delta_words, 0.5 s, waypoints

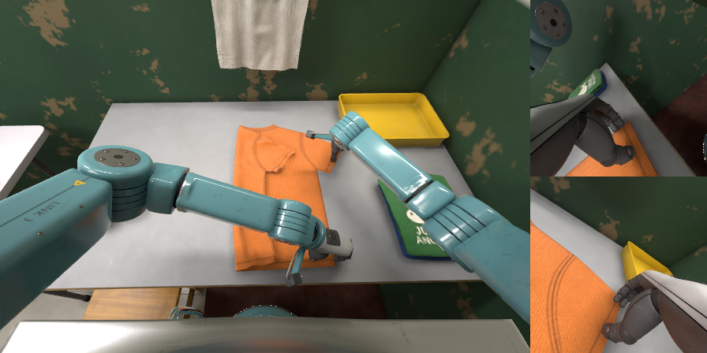R 226 574 478, 0 100 0, 47 0 88, 41, tips 15 19 124, 21 75 125, 4 75 125. L 147 574 153, -1 100 0, -100 0 -8, 37, tips 15 -21 124, 21 -73 125, 4 -73 125. Base. Head 0 56. Camera 593, 0 83 56, 100 0 0

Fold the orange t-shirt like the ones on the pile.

R left 3 down 6 near 1 close 25t502521496i500485497m500491498 L left 6 down 4 close 23t502481496i500513497m500507498 B500500500
